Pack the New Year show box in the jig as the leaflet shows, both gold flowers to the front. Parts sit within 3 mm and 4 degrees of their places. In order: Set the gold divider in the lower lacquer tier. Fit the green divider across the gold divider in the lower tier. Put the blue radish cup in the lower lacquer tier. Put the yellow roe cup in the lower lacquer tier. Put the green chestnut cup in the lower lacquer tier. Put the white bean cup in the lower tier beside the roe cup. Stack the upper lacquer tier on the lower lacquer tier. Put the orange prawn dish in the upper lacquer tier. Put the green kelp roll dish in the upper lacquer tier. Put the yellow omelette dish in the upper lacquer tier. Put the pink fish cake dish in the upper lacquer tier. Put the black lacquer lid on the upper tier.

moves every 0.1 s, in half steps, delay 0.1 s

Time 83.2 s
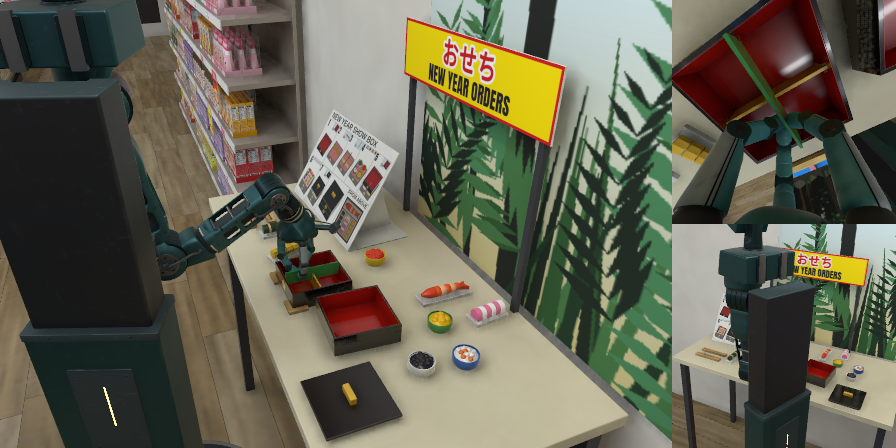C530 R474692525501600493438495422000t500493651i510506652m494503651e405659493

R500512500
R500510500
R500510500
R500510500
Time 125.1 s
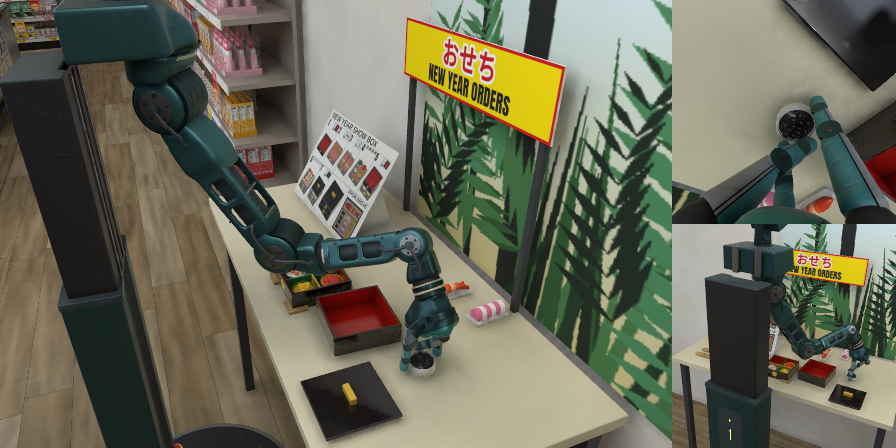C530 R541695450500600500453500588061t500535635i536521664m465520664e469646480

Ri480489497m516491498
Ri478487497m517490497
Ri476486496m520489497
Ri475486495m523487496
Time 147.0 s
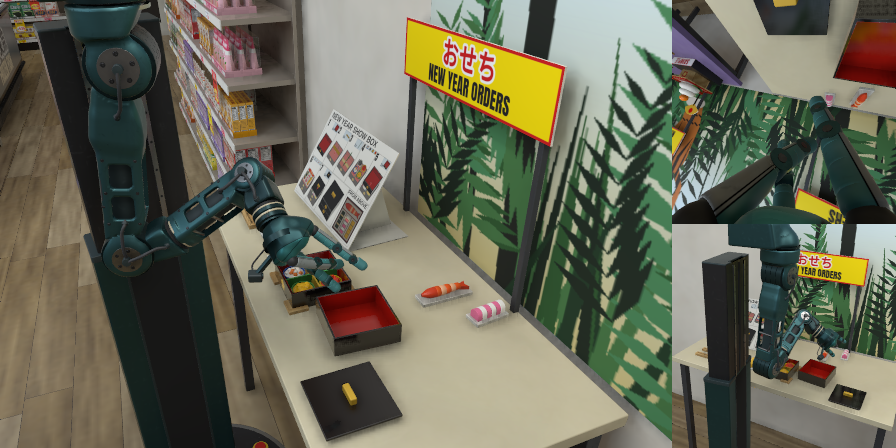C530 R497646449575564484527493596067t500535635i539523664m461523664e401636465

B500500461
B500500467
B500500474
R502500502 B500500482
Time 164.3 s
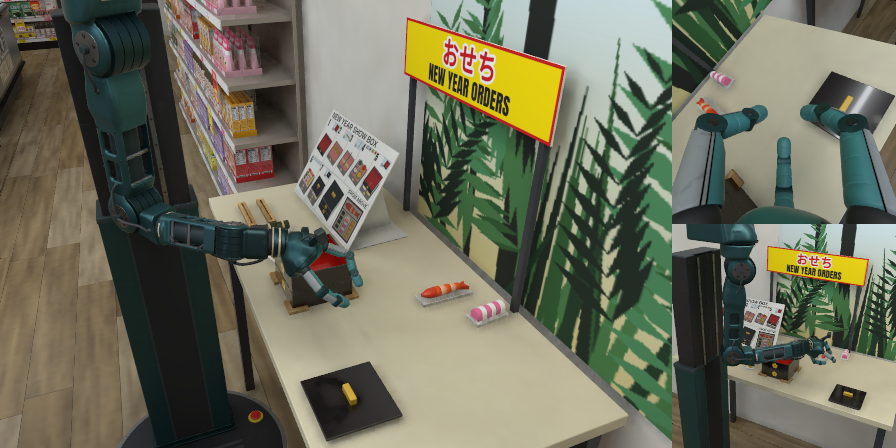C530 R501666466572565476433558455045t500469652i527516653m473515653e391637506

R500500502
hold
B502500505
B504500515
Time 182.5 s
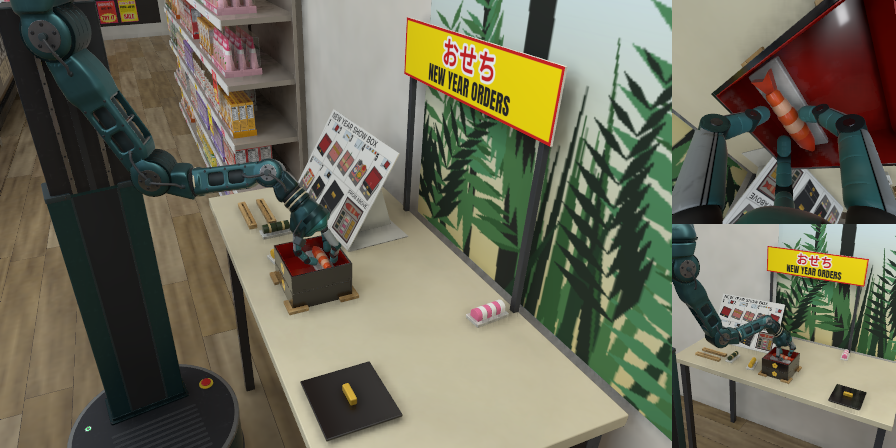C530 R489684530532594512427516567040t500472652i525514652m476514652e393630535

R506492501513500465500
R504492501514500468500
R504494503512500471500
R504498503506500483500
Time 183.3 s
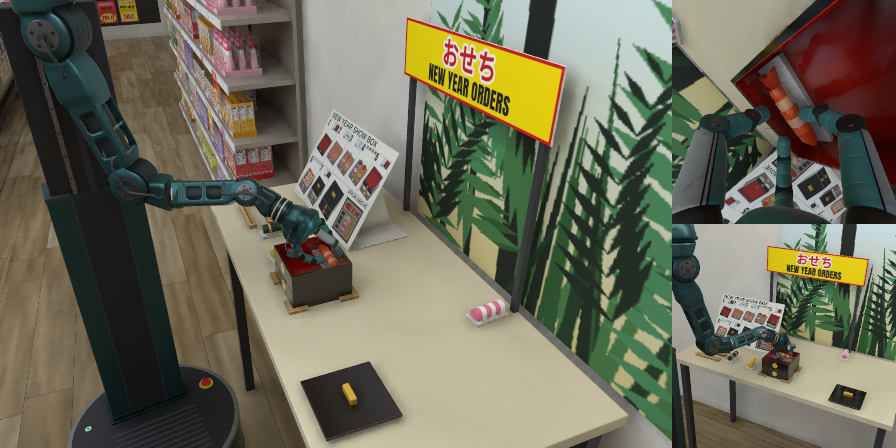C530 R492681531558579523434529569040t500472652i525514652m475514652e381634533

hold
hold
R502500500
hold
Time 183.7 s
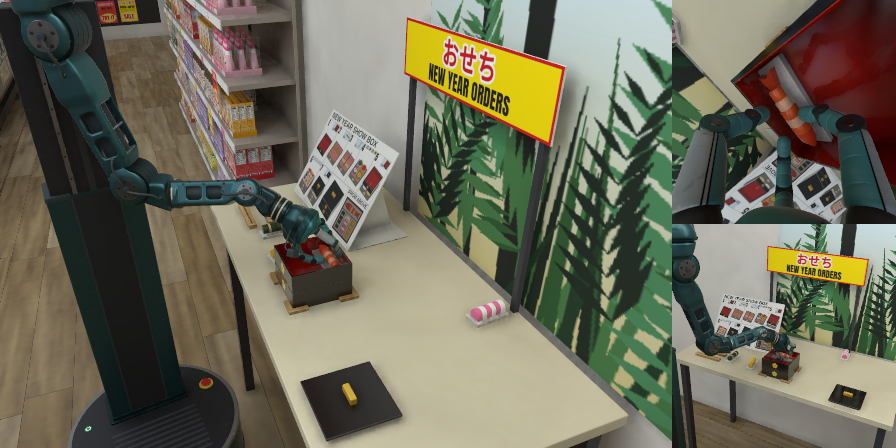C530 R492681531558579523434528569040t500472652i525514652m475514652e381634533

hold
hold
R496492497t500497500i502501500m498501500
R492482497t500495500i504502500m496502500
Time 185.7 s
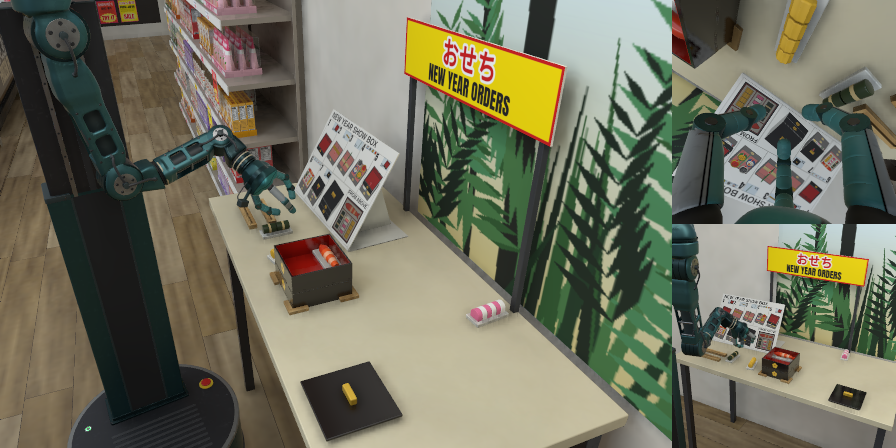C530 R461675579550584520452508588049t500467652i529517652m471517652e369637542

R474550559484508560500
R477546555481508554500
R477542551482508544500
R480536544485506534500
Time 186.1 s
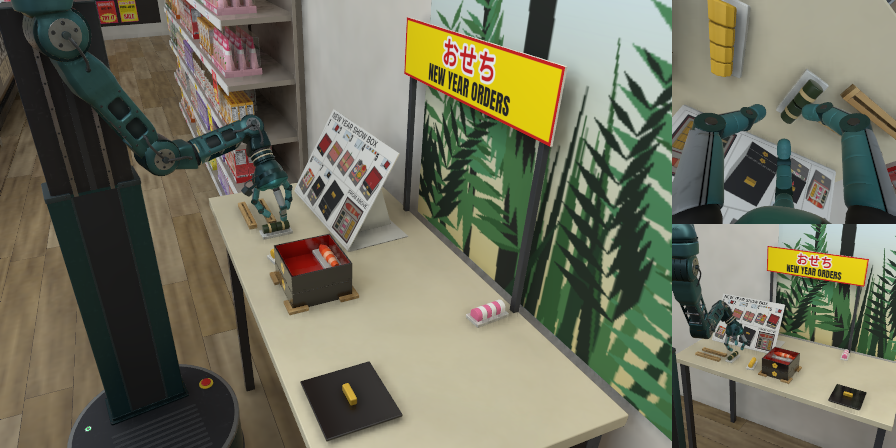C530 R455686591512599506457500590049t500467652i529517652m471517652e388628559

R487522524491504519500
hold
R496502497
hold
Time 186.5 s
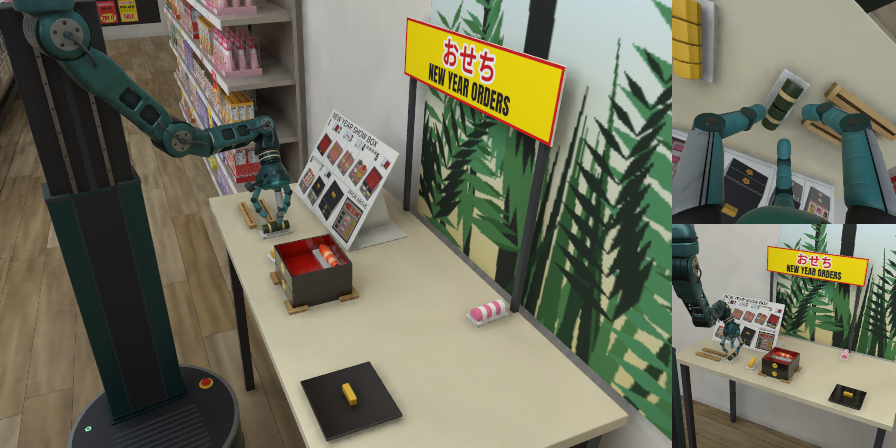C530 R452690596501600500460500592049t500467652i529517652m471517652e396621568

hold
hold
R500520500500502502500
R500536500
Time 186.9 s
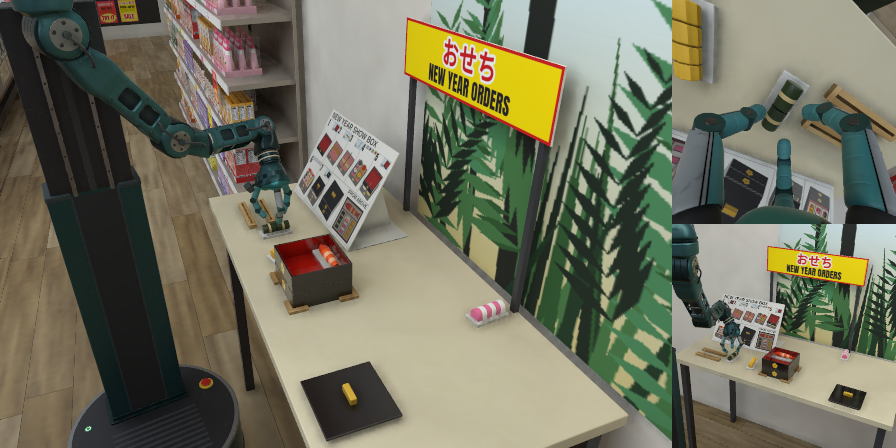C530 R452692596500600500460500592049t500467652i529517652m471517652e396620568

R500538500
R500530502
R500518500
R500506500
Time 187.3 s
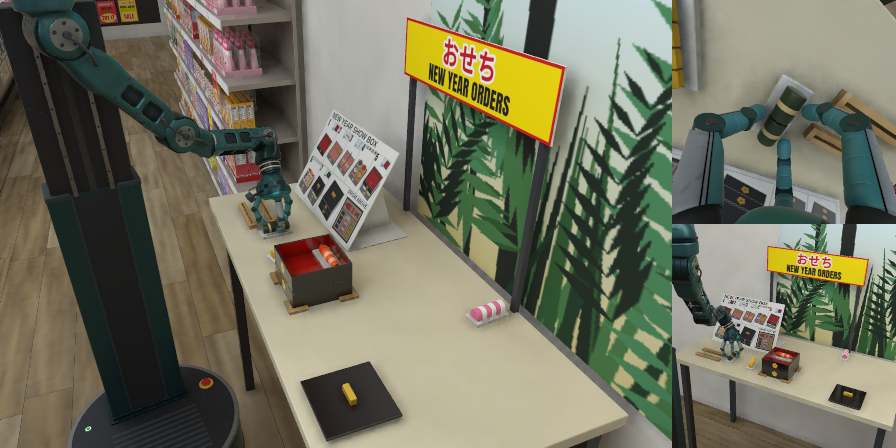C530 R452698596499600500461500592049t500467652i529517652m471517652e398618570

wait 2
Rt500505500i496498500m504498500
hold
Rt500505500i496498500
Rt500505500i496498500m504498500
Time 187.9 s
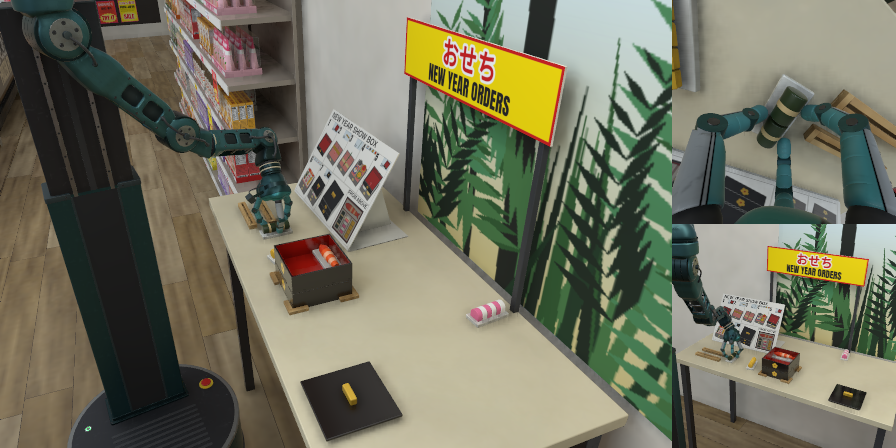C530 R452699596500600500460500592042t500471653i526515652m474515652e399618570

Rt500501500i496498500m504498500
Ri496498500
Rt500503499i497498499
Rt500508497i493496497m506497497
Rt500511496i490494495m510494495
Rt500511496
R500490500
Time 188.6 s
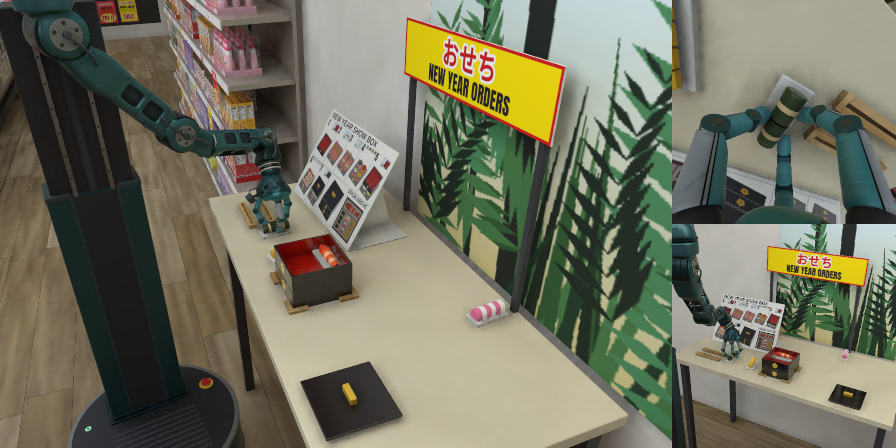C530 R452699596500600500460500592035t500472653i522512652m478512651e399618570

R500470500m507496497
R504454488
R511448465500502500500
R518442444
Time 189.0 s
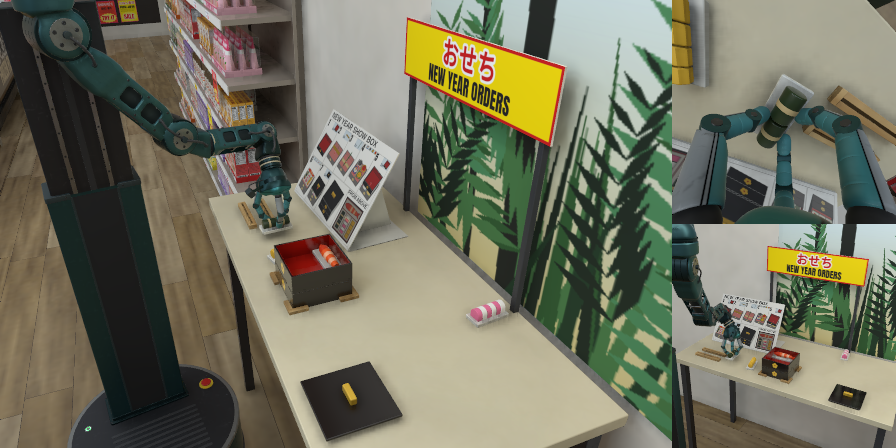C530 R452693595500600500460500592033t500472653i520512651m480512651e397620568

R523434432
R526432425
R529436421498502500500
R529446417
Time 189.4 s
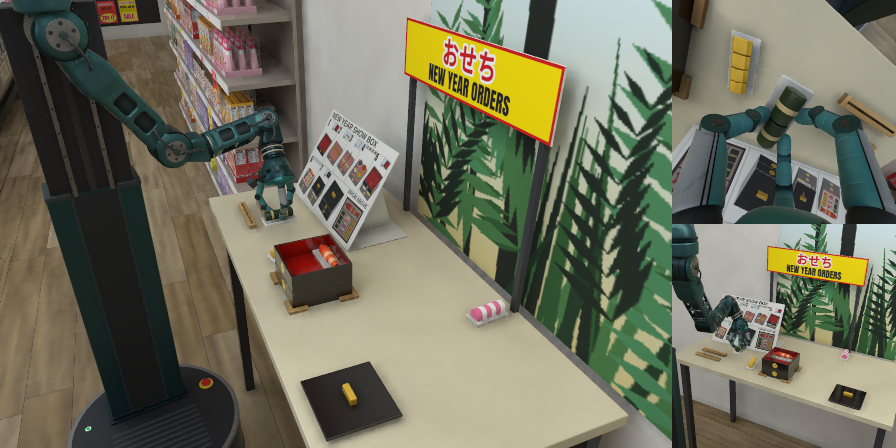C530 R458678579500600501461499592033t500472653i520512651m480512651e396625558

R532458411
R533472405500502500500
R533486402
R533498400
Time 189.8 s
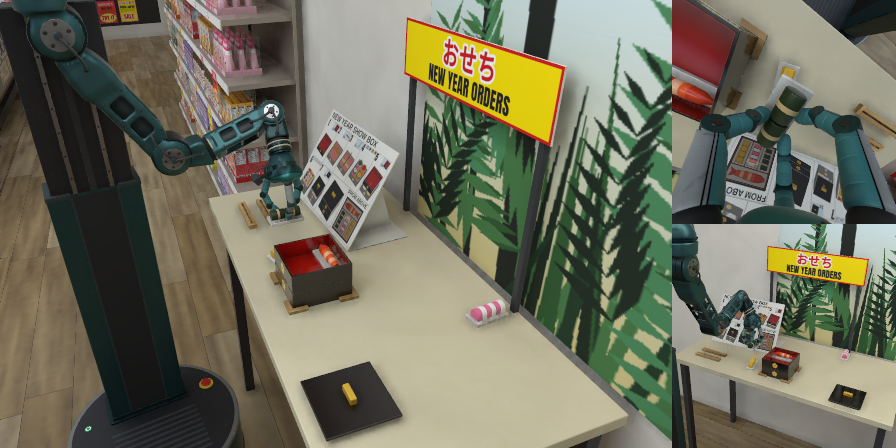C530 R464670562500600500463500593033t500472653i520512651m480512651e398626552

R535504402
R532510411498502500500
R526514425
R517512448
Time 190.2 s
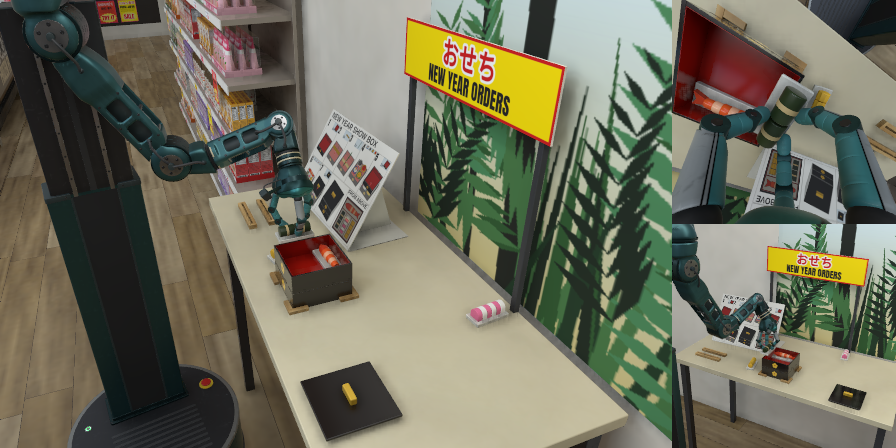C530 R471671541499600500463500593033t500472653i520512651m480512651e402625544

R507504477
R503500496
hold
hold
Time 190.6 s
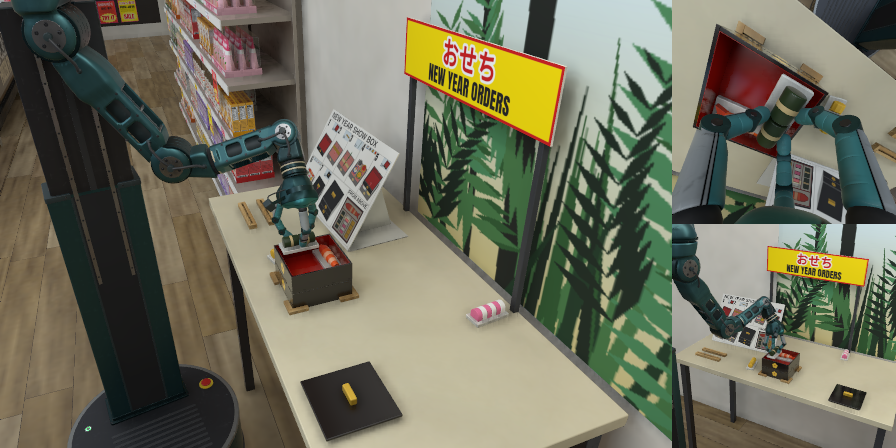C530 R474672534500600500464500593033t500472653i520512651m480512651e403625541

hold
R500516500
R500530500
R500538500
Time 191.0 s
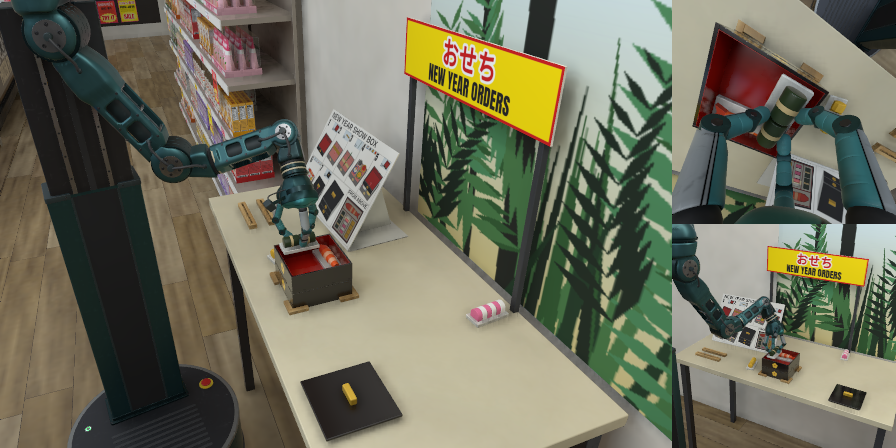C530 R474675534500600500464500593033t500472653i520512651m480512651e403625541

R500538500
R498536498
R498532498
R500526500
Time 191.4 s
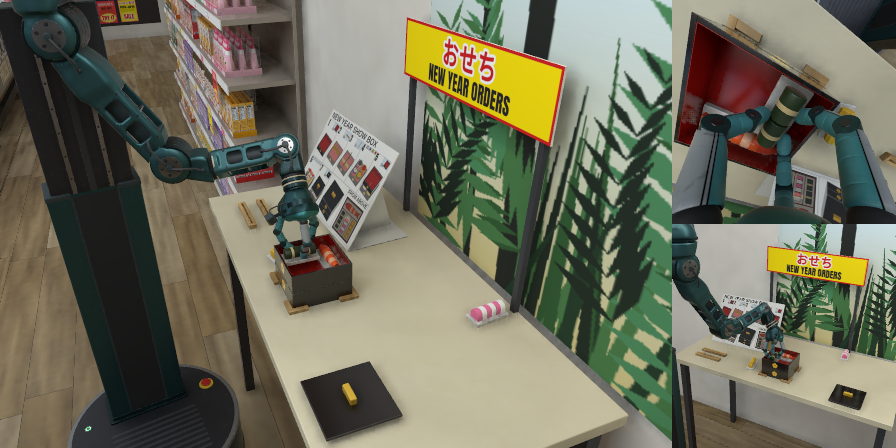C530 R474682534500600500464500593033t500472653i520512651m480512651e402625541

R500518500
R500506500500500498500
hold
hold
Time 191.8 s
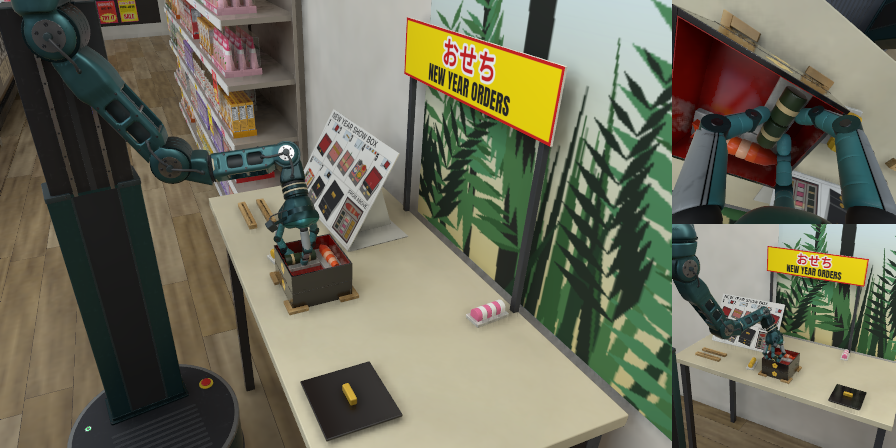C530 R474686534500600500464500593033t500472653i520512651m480512651e402625541

R500502500
Rt500507498i496498499m504498499
Rt500502499i502501501m498501501
Rt500498500i506503502m494503502
Ri506504502m494504502
Ri506504501m494504501
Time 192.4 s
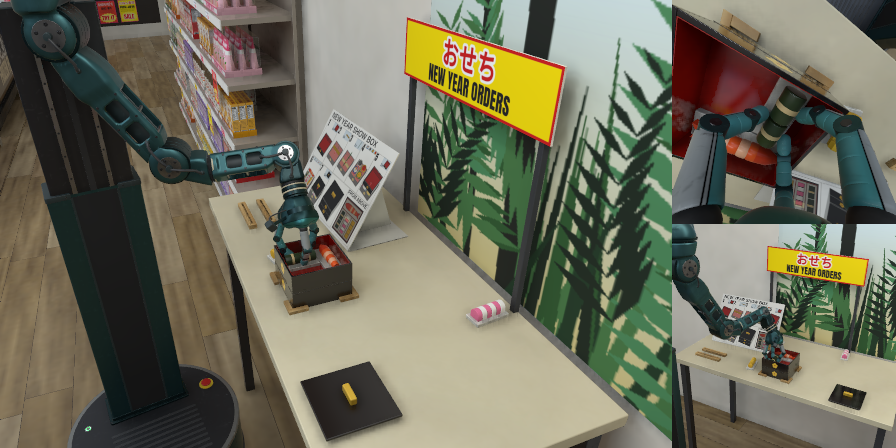C530 R474686534501600500464500593038t500470653i523513652m477513652e402625541

R500502500504500503500i505503501m496502501
R500498498513500506500m498501500
R501492496525500509500
R499490492533500512500i502501500m501500500
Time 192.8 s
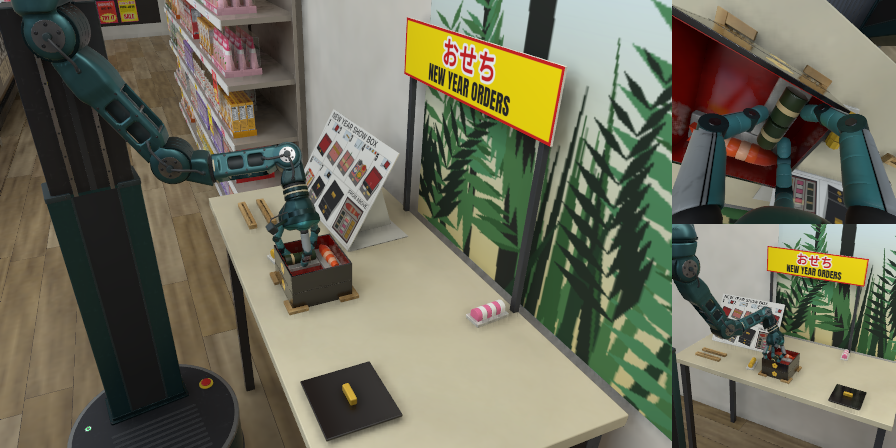C530 R474685534496599510464490593046t500470653i528516653m473516653e404624539

R497490492533500512500i500500499
R497492494533500512500i499499500
R496492497533500512500i499499500
R498492502533500512500
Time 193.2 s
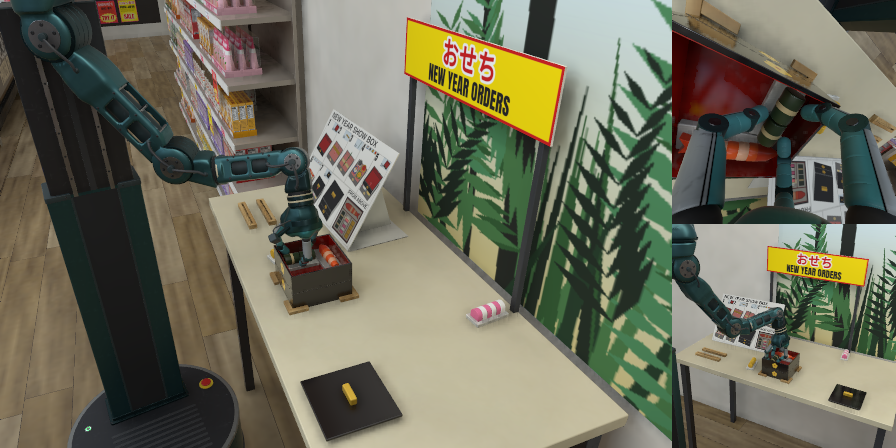C530 R473684533488594531466467588045t500470653i527516653m474515653e407622534

R499490504533500512500
R499492504533500512500
R497494504531500512500
R497496504519500507500
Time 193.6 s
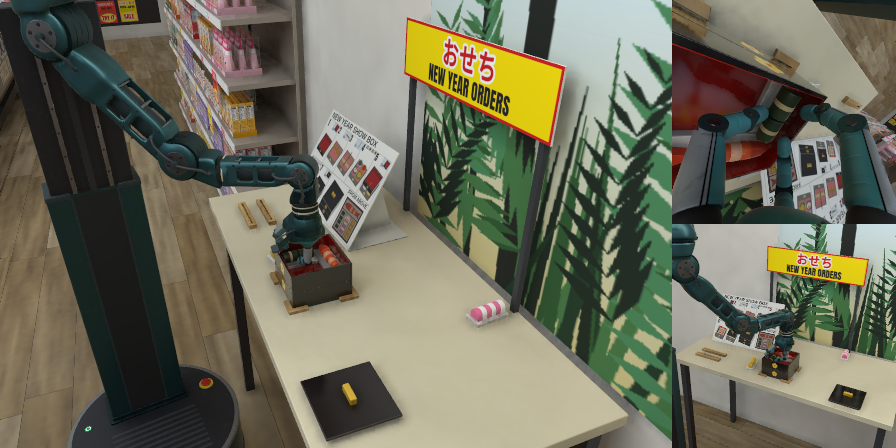C530 R472682535479582553470443577044t500470653i527515653m474515653e413617528

R497496504
hold
R499500504500500500500
hold
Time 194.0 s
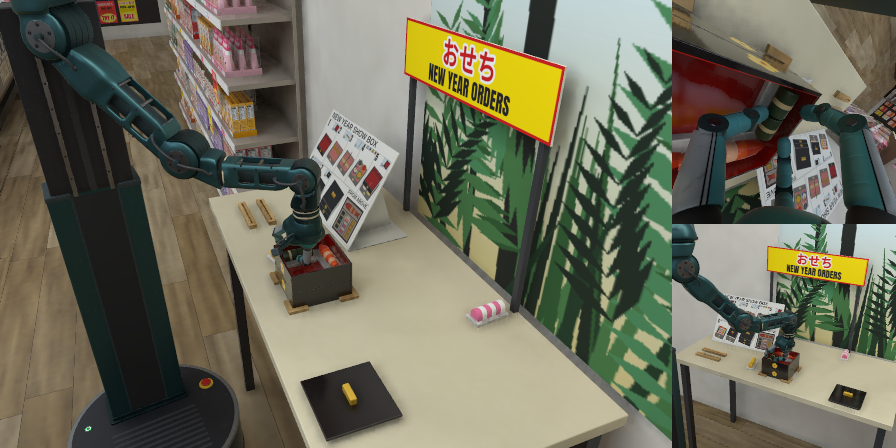C530 R472681536478579557471439574044t500470653i527515653m474515653e415615526

hold
R503492494t500497500i502501500m498501500
R503482490
R503468490
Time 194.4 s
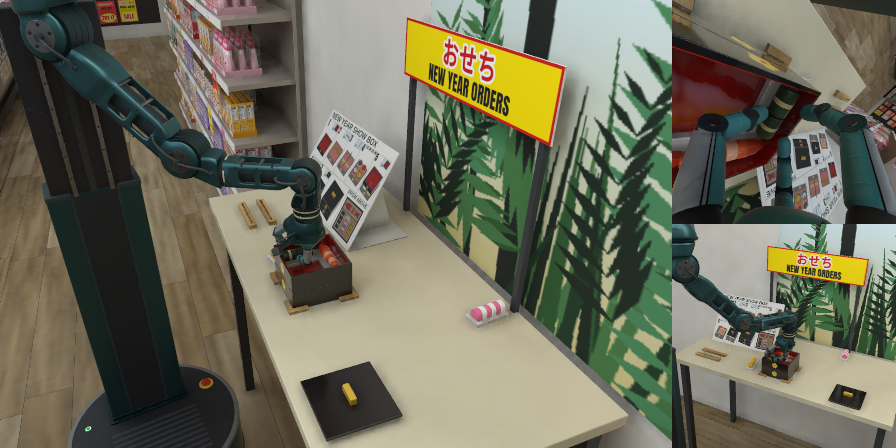C530 R472680535477579557471438573046t500469653i527516653m473516653e416615525

R501456492
R503452490
R503456496500500498500
R503472525498498486500
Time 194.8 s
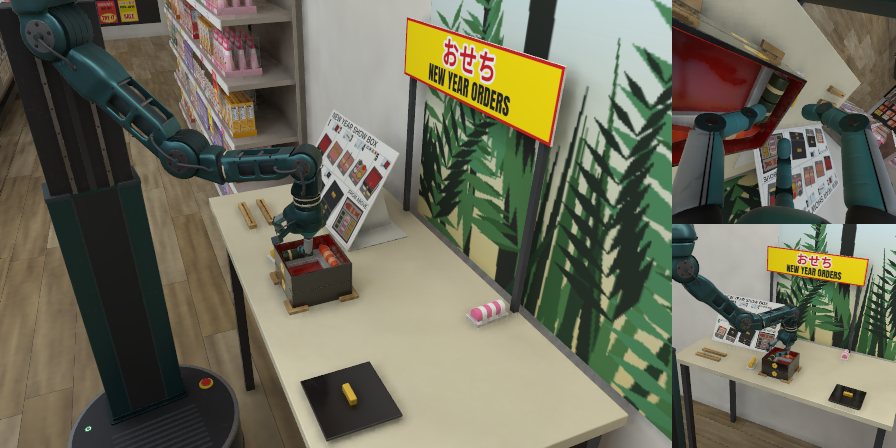C530 R473671533478579557471439574049t500467653i529516653m472516653e416615525

R501492557496496471500
R498500574493494459500
R497498580490494450500
R498498578489492446500
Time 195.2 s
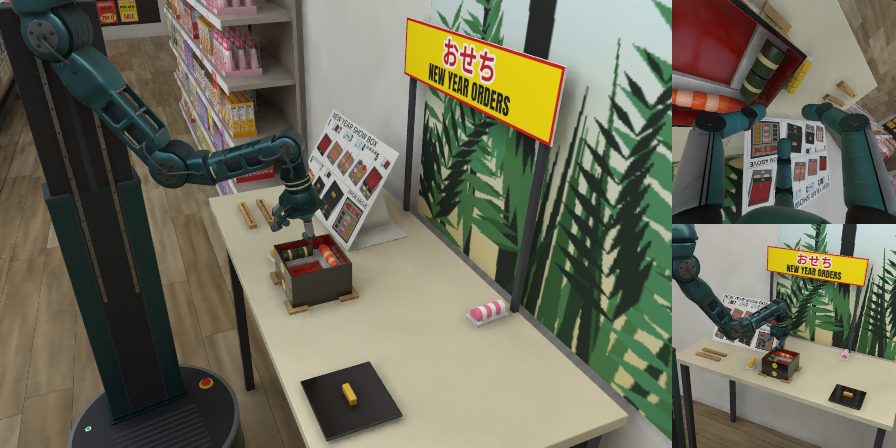C530 R474669545496585553455451575049t500467653i529516653m472516653e406623530

R498500572487492444500
R499502568485492444500
R499506568483492445500
R499514568481492445500
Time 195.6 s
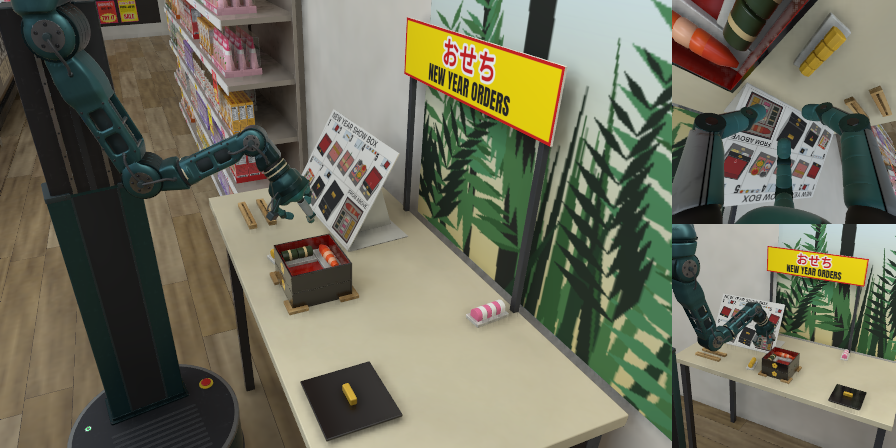C530 R475669563532584543435487575049t500467653i529516653m472516653e381634539

R499522566481494447500
R499528568481494449500
R501530571480494451500
R501530567483494459500
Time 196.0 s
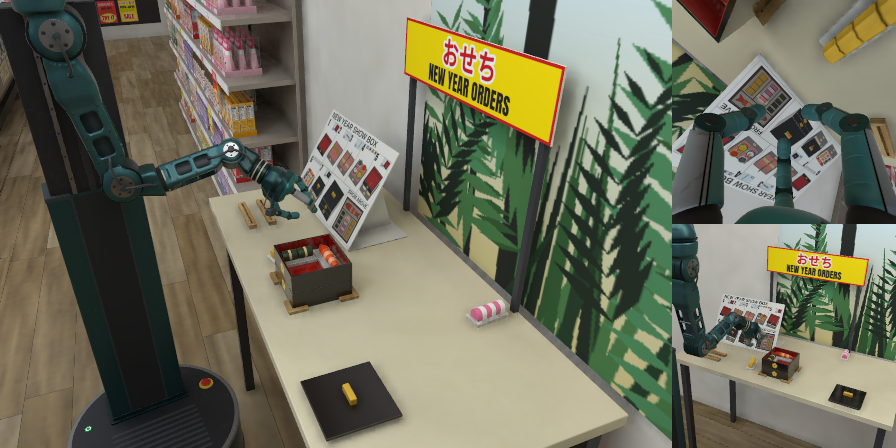C530 R475674575558574534433519572049t500467653i529516653m472516653e371636540

R503524557486496468500
R503512535492498481500
hold
hold
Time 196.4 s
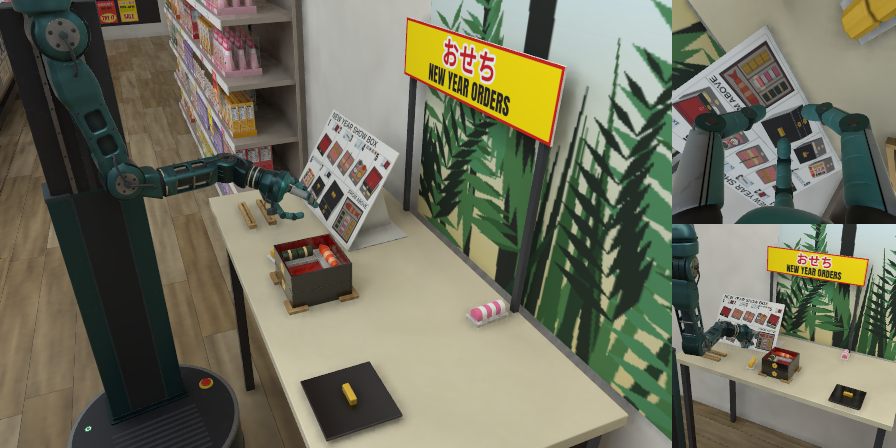C530 R475678586570564530436538567049t500467653i529516653m472516653e370636543

hold
R498500498
hold
hold
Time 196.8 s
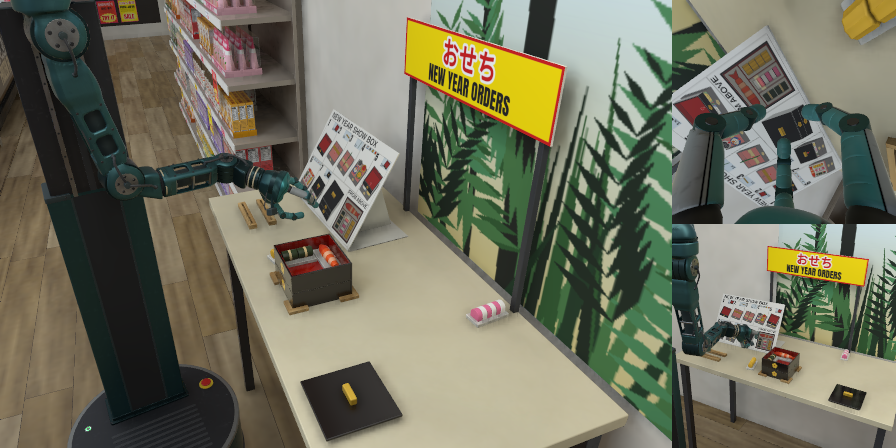C530 R475678585570564531436538567049t500467653i529516653m472516653e370636543

hold
B503500503
B514500512
B528501526
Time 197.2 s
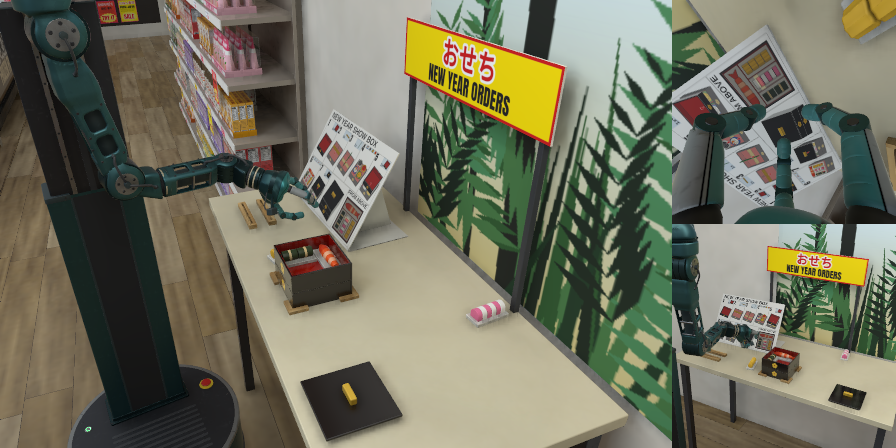C530 R475677586570564531436538567049t500467653i529516653m472516653e370636542

R503502494 B542501539
B552502546
R505502493 B558503552
B559503554
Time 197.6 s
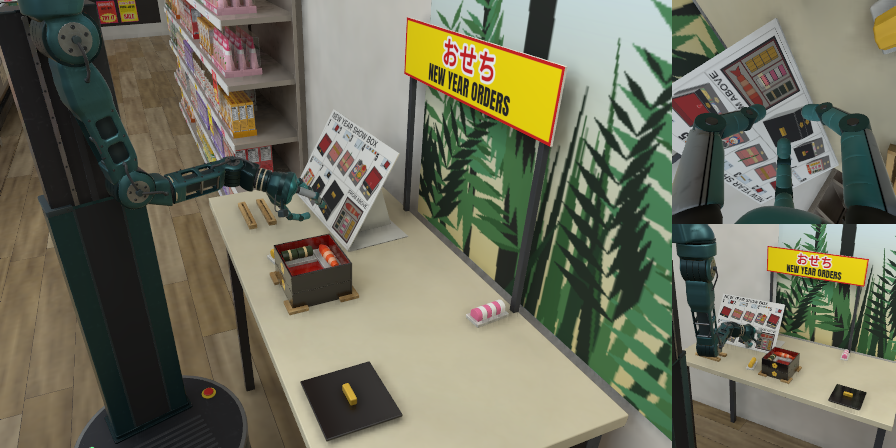C530 R482677584565564541427537557049t500467653i529516653m472516653e384636526

B557503551
B551502545
B542502537
B529501526
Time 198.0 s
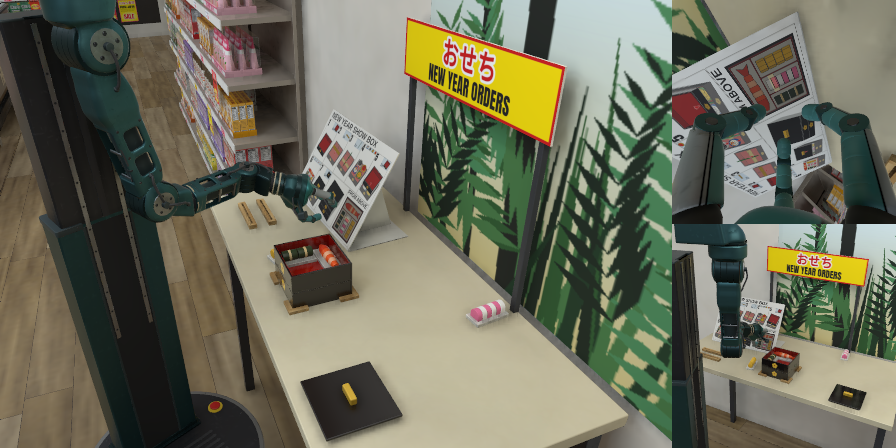C530 R488678584559564549420537548049t500467653i529516653m472516653e396636515

B514501512
R496498503
R493498505
hold
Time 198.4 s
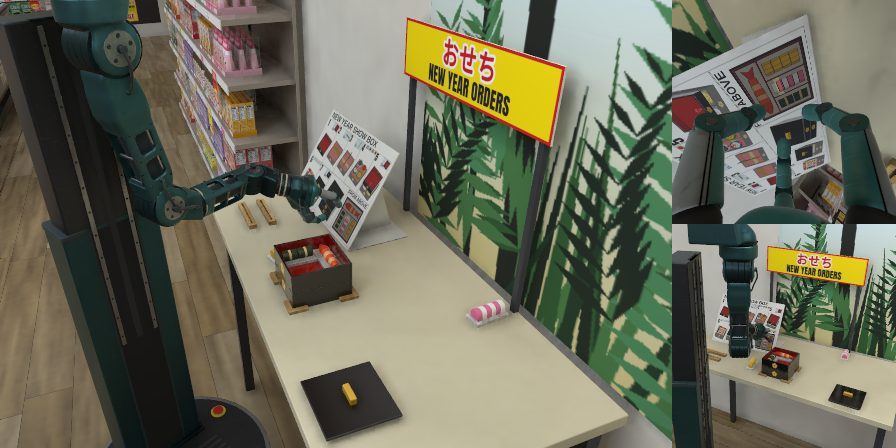C530 R490678583558564551419537545049t500467653i529516653m472516653e402636511

hold
hold
hold
hold
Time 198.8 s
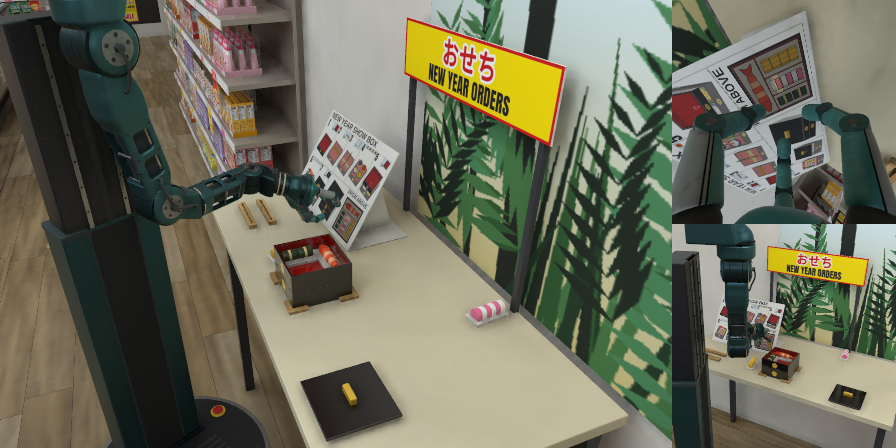C530 R489678584558564551419537545049t500467653i529516653m472516653e402636511

hold
R480500487501496492500 B500500500
R460500466500492484500
R442500448494486481500
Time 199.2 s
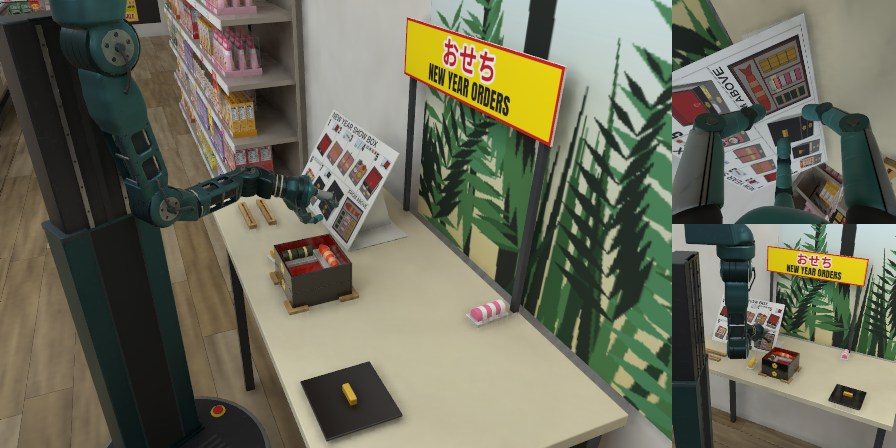C530 R487678582559562552420540543049t500467653i529516653m472516653e400637509

R433500441484482484500
R440506448470482500500
R455512462459484519500
R469518476456484530500
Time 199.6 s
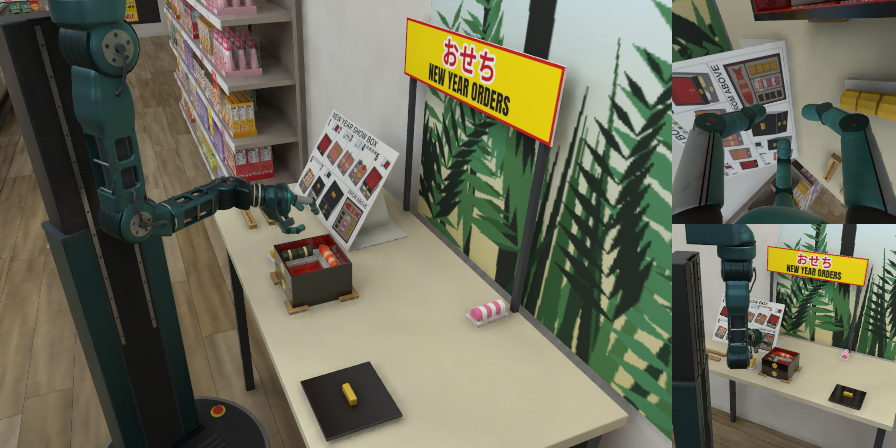C530 R473679569553571546416549523049t500467653i529516653m472516653e389637494

R478524483455486536500
R482524485457488539500
R480524485459486539500
R480522485461488539500
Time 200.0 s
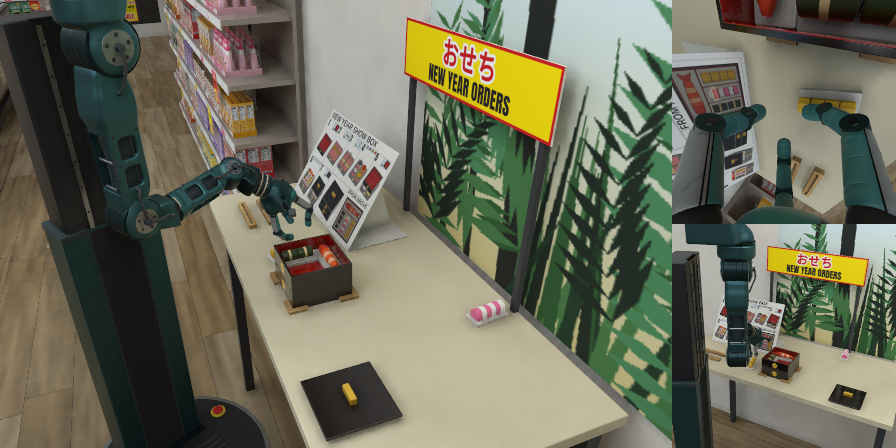C530 R468684566531591527405531504049t500467653i529516653m472516653e392638498

R482522485463490537500
R484522486469490532500
R487520488476492527500
R493510493486496516500
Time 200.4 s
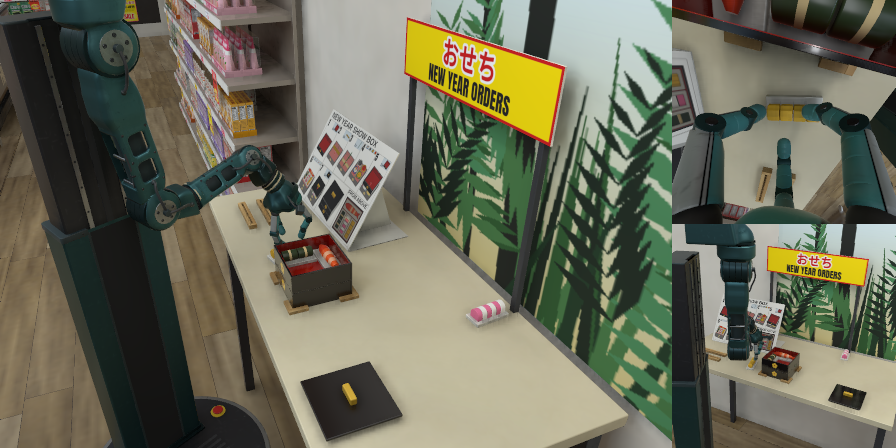C530 R463690562502600502400503491049t500467653i529516653m472516653e401637509

hold
R498500498
hold
R500504500
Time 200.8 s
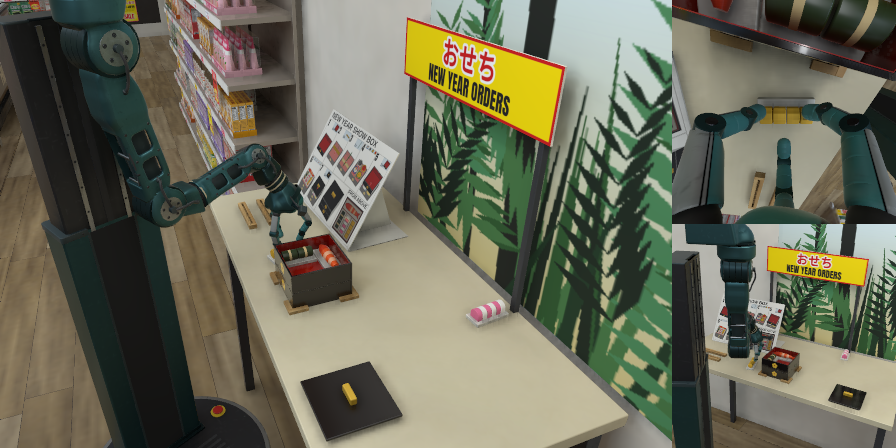C530 R462690561500600500400500490049t500467653i529516653m472516653e402637510

R502520500
R502536498
R502538498
R500532498
